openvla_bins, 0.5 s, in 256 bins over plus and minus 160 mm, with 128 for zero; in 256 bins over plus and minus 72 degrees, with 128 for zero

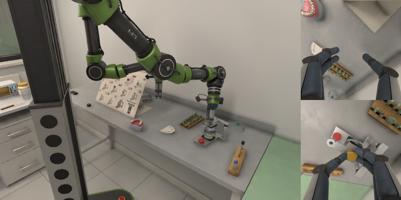R 310 103 1019, 2 88 48, 23 -47 85, 17, tips 0 -17 145, 12 17 146, -12 18 146. L 54 -38 1243, 0 91 41, 10 -41 90, 56, tips 0 37 146, 12 -36 146, -12 -36 147. Base. Camera 639, 0 -91 -41

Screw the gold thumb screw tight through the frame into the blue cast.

127 128 130 127 222 170 4 128 128 128 128 128 128 128 128 128 128 128 128 128 128 128 114 128 128 128 128 128 128 128 128 128 128 128 128
